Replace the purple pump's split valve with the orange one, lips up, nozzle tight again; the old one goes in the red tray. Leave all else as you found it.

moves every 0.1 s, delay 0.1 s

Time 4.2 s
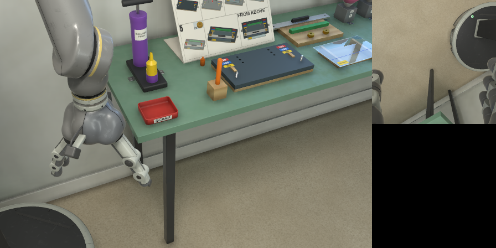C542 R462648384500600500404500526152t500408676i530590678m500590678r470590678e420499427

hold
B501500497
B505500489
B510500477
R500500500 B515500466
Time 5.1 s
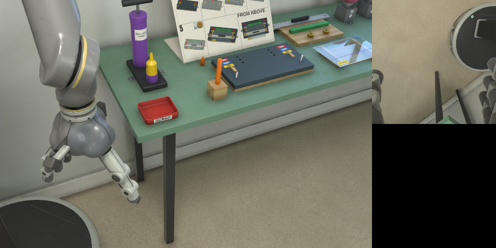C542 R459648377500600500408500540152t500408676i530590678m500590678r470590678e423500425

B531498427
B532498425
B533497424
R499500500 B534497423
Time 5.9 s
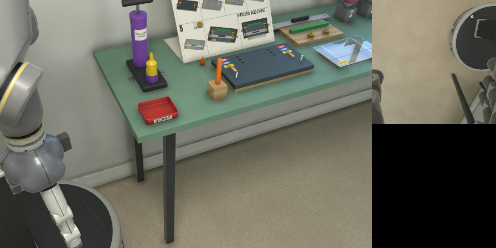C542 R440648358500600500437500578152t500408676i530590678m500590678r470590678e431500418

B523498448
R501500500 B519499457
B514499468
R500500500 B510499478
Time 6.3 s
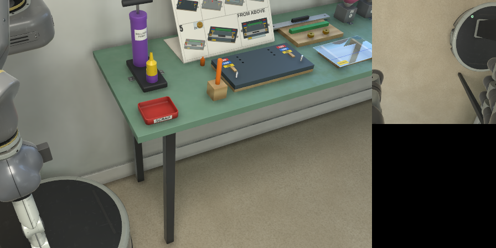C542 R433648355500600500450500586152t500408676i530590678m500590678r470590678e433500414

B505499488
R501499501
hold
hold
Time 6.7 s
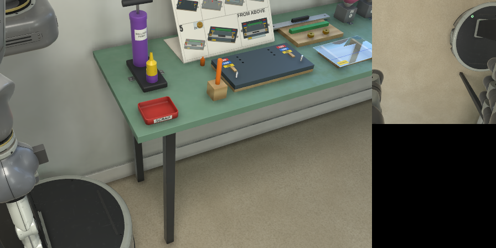C542 R432647354500600500452500588152t500408676i530590678m500590678r470590678e433499414

hold
R501500501500499500500t500501500i500499500m500499500r500499500 B500500500
R504500505500495500500t500509500i500491500m500491500r500491500
R509500511500490500500t500512500i500488500m500488500r500488500
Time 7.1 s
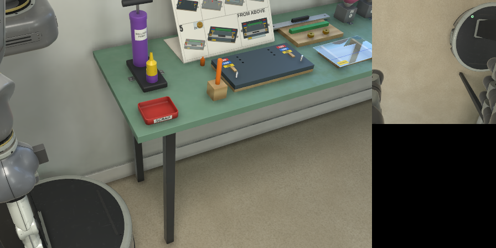C542 R432648354500600500451500587152t500408676i530589678m500589678r470589678e433499414

R517500520500482500500t500511499i500489499m500489499r500489499
R525500528500475500500t500508499i500490499m500490499r500490499
R529501534500469500500t500507500i500489500m500489500r500489500
R531501537500466500500t500506500i500488500m500488500r500488500
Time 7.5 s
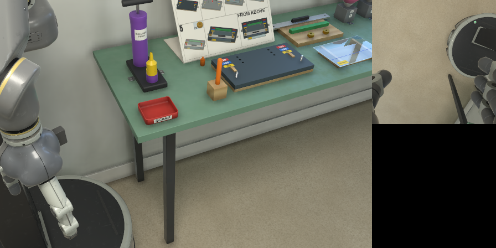C542 R441648364500600500426500567129t500422676i530574678m500574678r470574678e434497418

R532500538500466500500t500507500i500488500m500488500r500488500e501492515
R532500539500465500500t500507500i500488500m500488500r500488500e501493514
R530501538500465500500t500508499i500488500m500488500r500488500
R530501539501465500500t500509499i500488500m500488500r500488500
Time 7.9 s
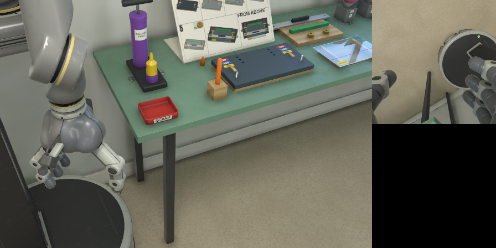C542 R454648379500600499403500526109t500428676i530561678m500561678r470561678e435493425

R530501539501465500500t500510499i500488500m500488500r500488500
R529501539501465500500t500510500i500488500m500488500r500488500
R528500539500465500500t500511500i500488500m500488500r500488500
R526500540500465500500t500511500i500489500m500489500r500489500
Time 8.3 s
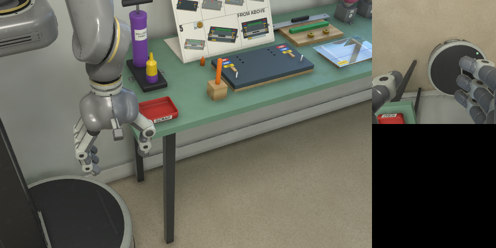C542 R469648398500600500406499465082t500440676i530545678m500545678r470545678e438492432

R525501541501464500500t500511500i500495500m500495500r500495500e504499509
R524501540501464500500t500512500i500496500m500496500r500496500
R522501541501464499500t500512500
R520501542501464499500t500511500
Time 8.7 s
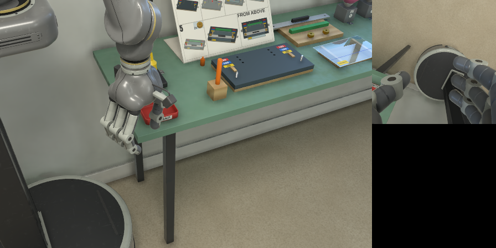C542 R480649416499600500439499421061t500453676i530537678m500537678r470537678e441491437

R518501543500463500500t500504499i500496499m500496499r500496499
R516501544500463500500t500502500i500499500m500499500r500499500
R514501545501463500500t500504500i500498500m500498500r500498500
R512501544501463500500t500510498i500496499m500496499r500496499e506501508
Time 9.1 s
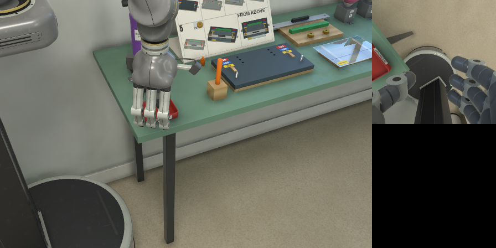C542 R488649435500600499492499400052t500459675i530535678m500535678r470535678e445491444

R510501544500464500500t500501500i500501500m500501500r500501500e506502508
R508501545500463500500t500500501e506502511
R506501546501463500500e507502512
R503500546501464500500e507502512
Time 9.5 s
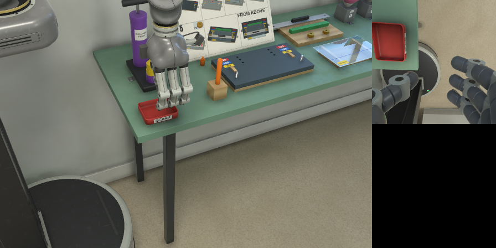C542 R492650452500600499541499409047t500463675i530534678m500534678r470534678e448492449

R500501546501463500500
R497501546501463500500
R494501545500463500500
R492501545500463500500
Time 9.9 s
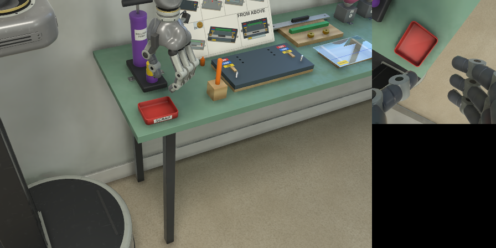C542 R492650473500600500584500446050t500462676i530535678m500535678r470535678e451493455

R490501545501463500500
R488501544501463500500e506504511
R486501543500463500500e507505512
R486501543500463500500
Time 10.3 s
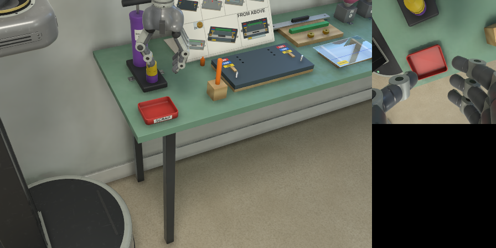C542 R487651495500600500600500508050t500462676i530535678m500535678r470535678e454494462

R485500544500463500500
R484501543500464501500
R484501540501466501500
R486500535501470500500
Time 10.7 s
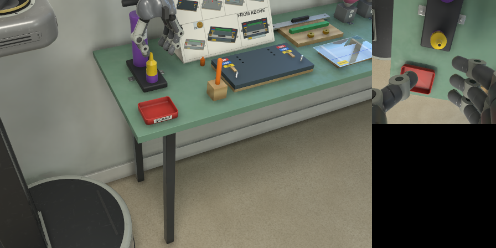C542 R481651515500600499579501561050t500462676i530535678m500535678r470535678e457497469

R489500525500478500500
R493500516500486500500
R497500508501493500500
hold
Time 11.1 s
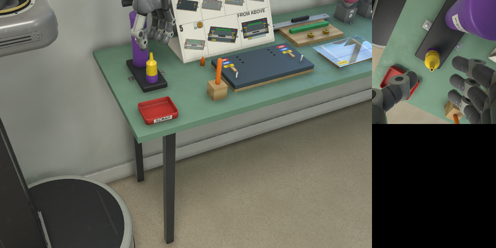C542 R477651525500600500557500582050t500462676i530535678m500535678r470535678e459499474

hold
R499506498t500501499
R498514496t500504499i500499500m500499500r500499500
R498526496t500502499i500498500m500498500r500498500e514515510
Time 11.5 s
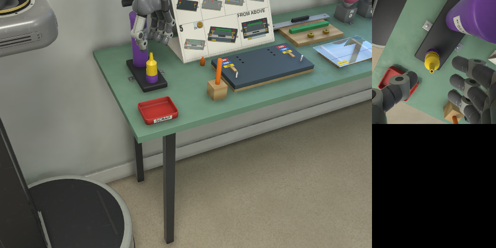C542 R476653524500600500557500582049t500463676i530535678m500535678r470535678e459499475

R498534496t500503500i500499500m500499500r500499500
R498536497t500506499i500497500m500497500r500497500
R499532500t500502500i500499500m500499500r500499500
R500523500t500508498i500495499m500495499r500495499
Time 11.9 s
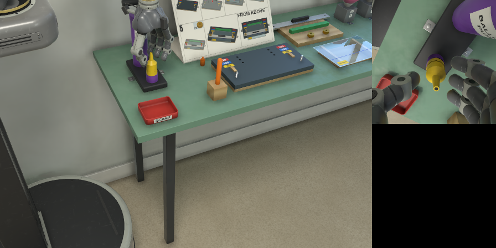C542 R476668523499600500557500582043t500467675i530533678m500533678r470533678e466507481

R500515499t500505500i500494500m500494500r500494500
R500508499t500510501i500489501m500489501r500489501
R499502500500499500500t500509502i500490501m500494501r500490501
Rt500509501i500489500m500503500r500489500
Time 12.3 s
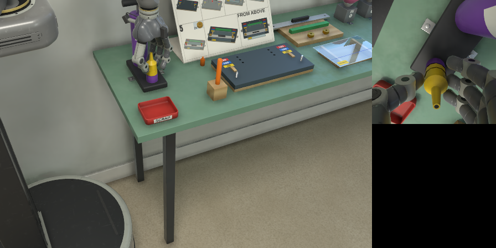C542 R476673523500600500557500582030t500474675i530525678m500528679r470525678e469512487

R499500498500499500500t500505498i500499499m500495498r500499499
Rt500511494i500498497m500489496r500498497
Rt500515491i500496496m500483495r500496496
Rt500515492
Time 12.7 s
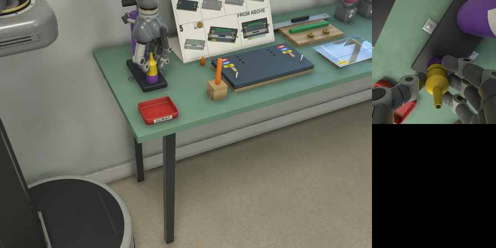C542 R475674523500600500556500583028t500478675i530519676m500530678r470519676e469512487

Rt500518493i500493499m500480496r500493499
Rm500480495
hold
R501499500500495500500t500518493i500498500m500479495r500498500
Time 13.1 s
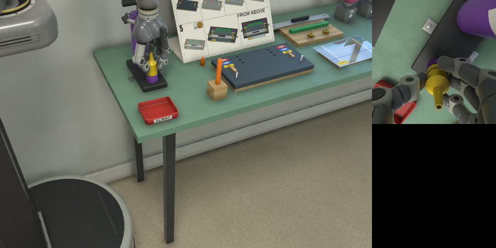C542 R475674522500600500556500583027t500479675i530512675m500529679r470512675e469512487

R501499500500487500500t500519492i500498499r500498499
R501499500499482500500
R501500500499480500500
R502500500500472500500
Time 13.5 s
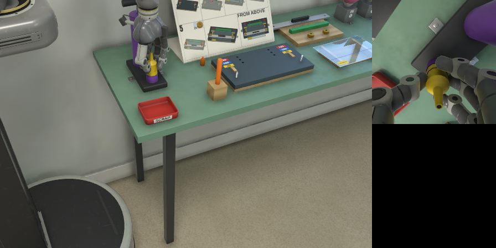C542 R476673522500600500539500592027t500480675i530510674m500530679r470510674e469512486

R502500500500460500500m500478493
R502500501499453500500e509507485
R502499502499451500500
R502499502500450500500
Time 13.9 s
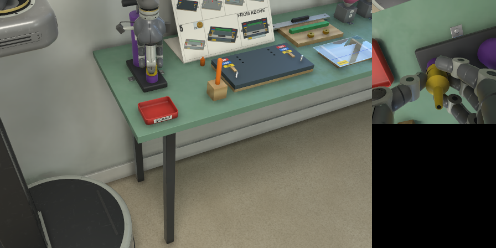C542 R476673522500600500480500598027t500479675i530510674m500529679r470510674e472514482

R502500502500451500500e508508487
R501500503499453500500
R501499503499453500500
R500499504500452500500e504504494
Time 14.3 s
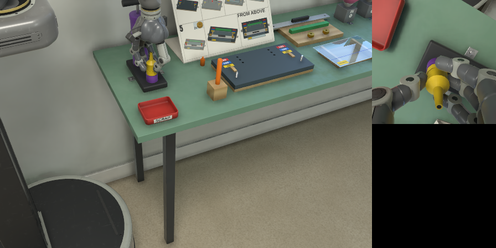C542 R477673522500600500420500560027t500480675i530510674m500529679r470510674e475517476

R499500504500452500500e504505494
R499500503500451500500e502503497
R498499504500450499500
R498499503500451499500
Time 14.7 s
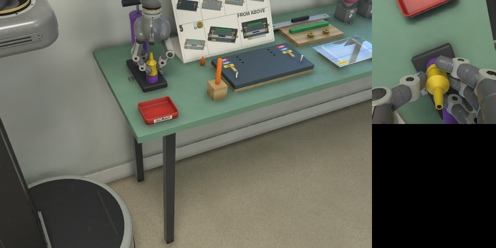C542 R478673523499600500400499490027t500480675i530510674m500529679r470510674e476519473

R497499503500451500500e502503497
R497499503500450500500
R496500502501450500500
R496500502501451500500
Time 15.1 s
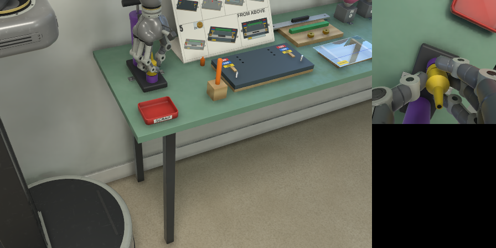C542 R477673524500600499434500425027t500480675i530510674m500529679r470510674e477520473

R496499500500463500500t500510496m500488497
R496500499500483500500t500499500m500499500
R497500498501497500500t500499500i500502500m500501500r500502500
R497500498501502500500t500498500i500503500m500503500r500503500
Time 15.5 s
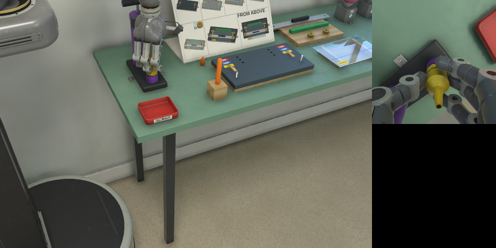C542 R477673524500600500471500404029t500478675i530510674m500530679r470510674e477520473

R498500499t500497500i500505501m500504500r500505501
Rt500492500i500512502m500507500r500512502
Rt500487500i500517503m500507499r500517503
R500500499500501500500t500489500i500516503m500502499r500516503
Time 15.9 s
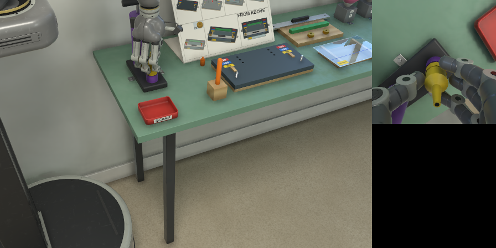C542 R476673524500600500469500405040t500472676i530518675m500535679r470518675e477519473

Rt500494500i500511502m500497499r500511502
Ri500506501r500506501
R500500500500511500500e502502497
R501500499500531500500t500501500
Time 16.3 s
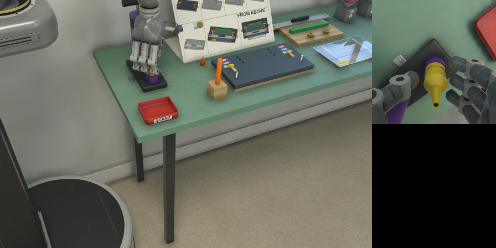C542 R476673524500600500466500406047t500464676i530532677m500534678r470532677e476519472

R501500499500544500500m500499500
R500500500500547501500e491489519
R500500499500548501500e482481535
R501499500500549500500
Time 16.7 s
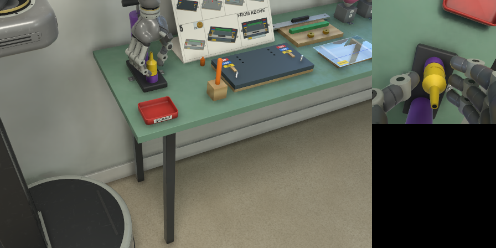C542 R476673523499600500421500439045t500465676i530533678m500534678r470533678e475518475

R501499500499550500500e488491521
R501500498499551500500
R500500499500552500500
R498500500500553500500
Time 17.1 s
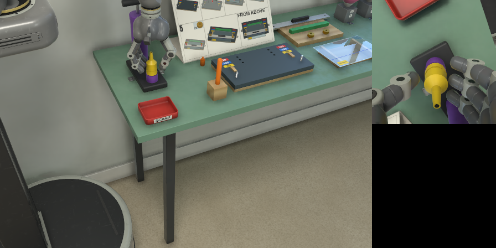C542 R477673523500600500402500521045t500465676i530533678m500533678r470533678e469512487

R499499500499553500500
R500500499499552500500
R500500500500552500500
R499500500500552500500
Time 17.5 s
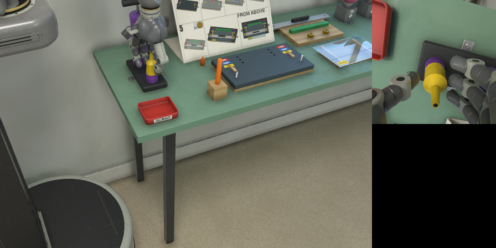C542 R477673523500600500440500580045t500465676i530533678m500533678r470533678e465510494

R499499499500553500500
R499500500500553500500
R499500500500548500500t500504500i500497500m500496500r500497500
R499500500500528500500t500512500i500489500m500488500r500489500
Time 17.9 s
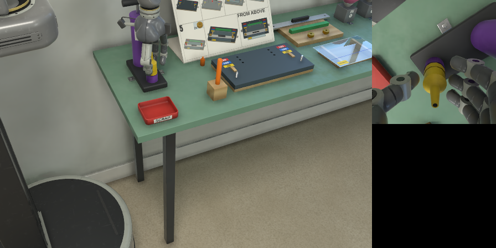C542 R476673523500600500527500596045t500465676i530533678m500533678r470533678e461509501

R499500499
R500500499500498500500t500502500i500500501m500499500r500500501
Rt500506497i500499499m500497498r500499499
R500500499500497500500t500513495i500496498m500492497r500496498
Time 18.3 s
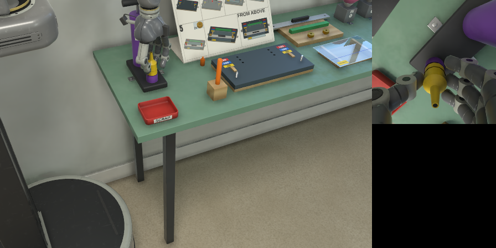C542 R476673523500600500540500592031t500473676i530526678m500527678r470526678e459509502

R500500499500493500500t500520492i500491496m500489496r500491496
R501499500500476500500i500492498m500488497r500492498
R501499500500457500500t500518493i500493498m500484496r500493498
R502499501500448500500i500495500r500495500
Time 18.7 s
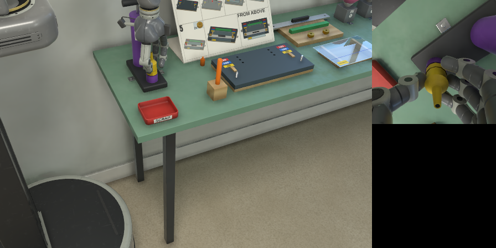C542 R476673522500600500515500599027t500478674i530518675m500528678r470518675e460509501

R502499501500446500500m500482496
R501499502500447500500t500516494
R501499502500447500500t500515495
R500499502500446500500t500514495
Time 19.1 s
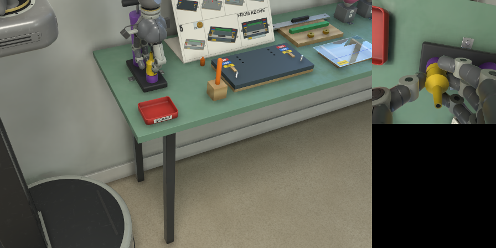C542 R477673522499600500439499579026t500478674i530514675m500528679r470514675e465510494

R500500502500446499500t500512496i500501501m500484496r500501501
R500500502500447499500t500511496i500502501m500486496r500502501
R499500502500448500500t500509497i500503501m500487497r500503501
R499500502500448500500t500508497
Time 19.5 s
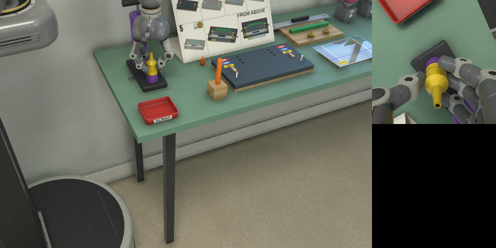C542 R477673523500600500400500510027t500478675i530515676m500528679r470515676e469512487

R499500501500449500500t500507498i500503501r500503501
R499500501500450500500
R499500501500450500500
R499500501500451500500m500488497e509509484
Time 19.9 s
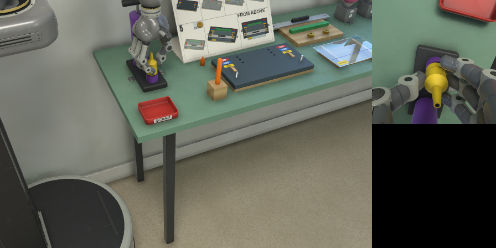C542 R477673524499600500423499437027t500477675i530518676m500527679r470518676e472515481

R498500501500452500500t500507498m500489497e514515473
R499500500501466500500t500503499m500494499e511512478
Rt500499500m500501500
Rt500498500i500502500m500502500r500502500
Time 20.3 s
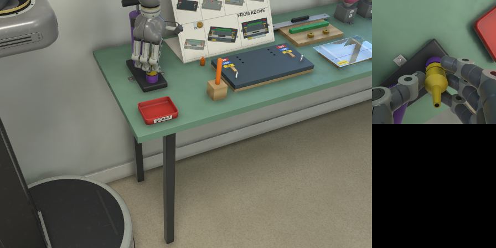C542 R477673524499600500471500404028t500476676i530518677m500528679r470518677e477519472

R500501499t500497500i500503500m500503500r500503500
Rt500496500i500505500m500503500r500505500
Rt500491500i500511501m500507500r500511501
Rt500491500i500511501m500504499r500511501
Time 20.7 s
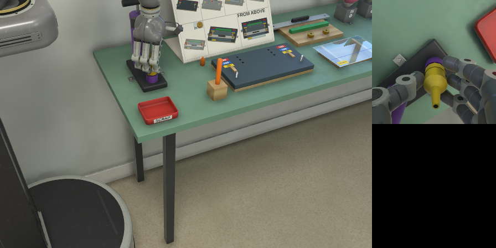C542 R477673524500600500471500404034t500473676i530521677m500531679r470521677e477519472

Ri500509501m500501499r500509501
Rt500497500
R500500500500513500500
R500500500500533500500
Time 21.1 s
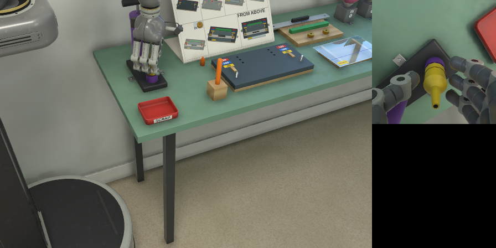C542 R477673524500600500468500405045t500465676i530532678m500534678r470532678e477519472

R500500499500545500500i500501500r500501500e489488522
R500499499499549500500e480480537
R500499501499550500500
R501499500500551499500
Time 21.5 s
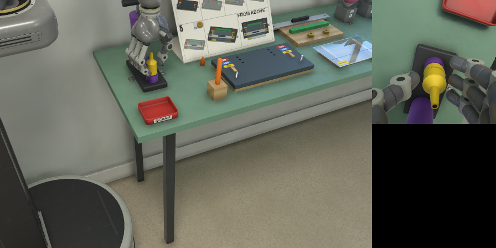C542 R477673524500600500415500447045t500465676i530533678m500534678r470533678e472515481

R501500498500551500500
R500500499500552500500
R500500500500553500500
R499499500500553500500
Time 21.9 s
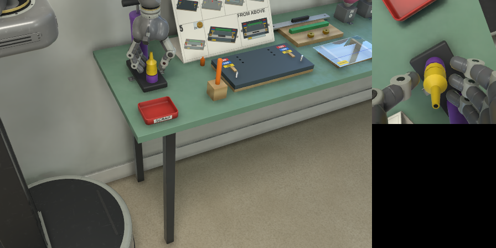C542 R477673523500600500403500524045t500465676i530533678m500534678r470533678e468512488

R499500499499552500500
R500500499499553500500
R500500500500553500500
R499500500500553500500
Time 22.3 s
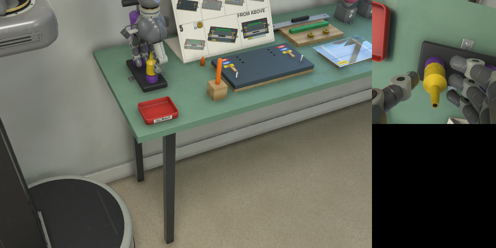C542 R477673523500600500451500587045t500465676i530533678m500534678r470533678e464510496

R499500499500552500500
R499500500500552500500
R499500500500545500500t500506500i500495500m500494500r500495500
R499500499500524500500t500512500i500489500m500488500r500489500
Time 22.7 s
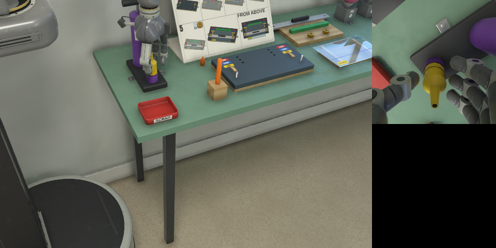C542 R476673523500600500529500596045t500465676i530533678m500533678r470533678e460509502

Ri500489500m500488500r500489500
R500499499500498500500t500504499i500498500m500498499r500498500
R500500499500496500500t500507497i500499499m500496498r500499499
R500500499500497500500t500514494i500496498m500491496r500496498
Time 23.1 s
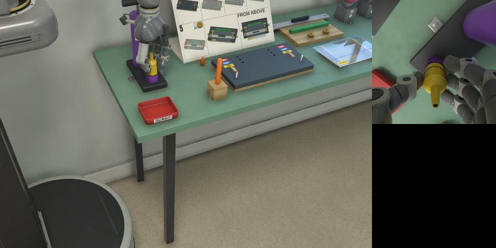C542 R476673523500600500540500592030t500474676i530524678m500527679r470524678e459508503

R500500500500491500500t500516493i500493497m500489496r500493497
R501499500500471500500t500516494i500494498m500488496r500494498
R501499500500454500500t500518493i500493498m500484495r500493498
R502499501500448500500t500517494i500495499m500483496
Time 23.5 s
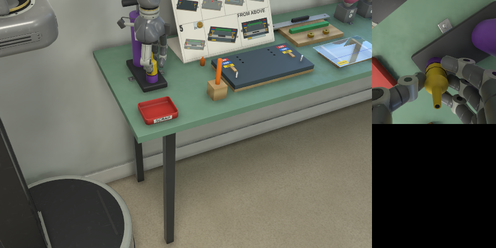C542 R476673522500600500510500600027t500478674i530518675m500528678r470518675e460509501

R501499501500447500500
R501499502500447500500i500498500m500482495r500498500
R501499502500447500500t500515495
R500499502500446500500t500514495i500500501m500482495r500500501
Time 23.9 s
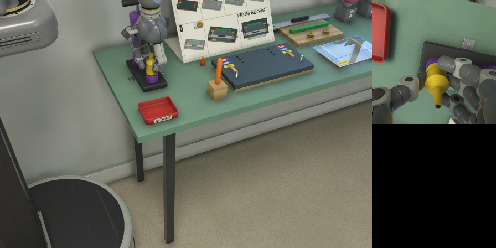C542 R477673522500600500436500577027t500478674i530514674m500528678r470514674e464510495

R500499502500446500500t500512496i500501501m500483496r500501501
R499499502500447500500t500511496i500502501m500485496r500502501
R499499502500447500500t500509497i500503501m500487497r500503501
R499499502500447500500t500508497
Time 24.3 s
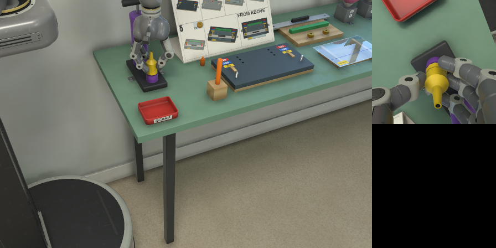C542 R477673523500600500400500505027t500478675i530515675m500528679r470515675e469512487

R499500501500447500500t500507498i500503501m500487497r500503501
R498500501500449500500
R498499501500450500500t500507498
R498500501501450500500
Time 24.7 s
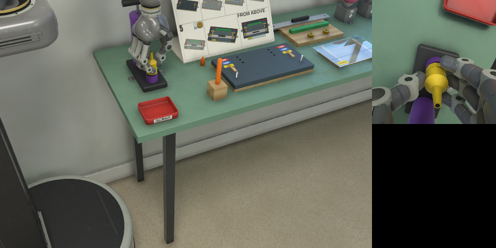C542 R477673524500600500427499432027t500477675i530517676m500528679r470517676e472514481

R499500500501454500500t500505498m500491497e510509480
R499500500500473500500t500502499m500497499e510510481
R500500499t500499500m500501500
Rt500498500i500502500m500502500r500502500
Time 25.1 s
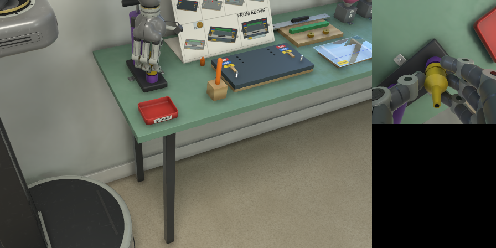C542 R477673524500600500471500404028t500476675i530518676m500528679r470518676e475518475

Rt500497500i500504500m500504500r500504500
Rt500496500i500505500m500504500r500505500
Rt500490500i500512501m500507500r500512501
Ri500511501m500502499r500511501
